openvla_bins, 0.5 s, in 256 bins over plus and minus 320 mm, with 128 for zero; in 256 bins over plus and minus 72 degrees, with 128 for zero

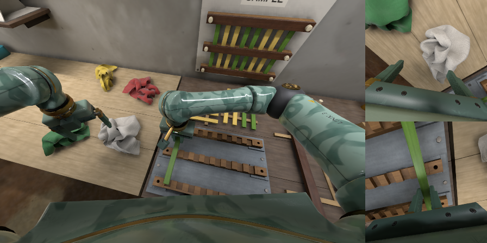R -17 71 491, -1 54 84, -97 -20 12, 19. L -333 32 445, 0 54 84, 91 -35 23, 110. Base. Camera 519, 0 -54 -84

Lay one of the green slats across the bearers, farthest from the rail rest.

128 129 129 127 128 128 0 128 128 128 128 128 128 255 128 128 128
